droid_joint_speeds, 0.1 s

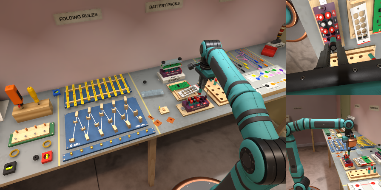R joints 42 -11 101 0 89 72, 419 -327 155, 0 0 -100, 91 -41 0, 16. Camera 63 454 809, 54 -51 -67, -69 -72 -2

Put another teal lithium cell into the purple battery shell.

[0.00, -0.01, 0.18, 0.00, -0.16, 0.00, 0.92]
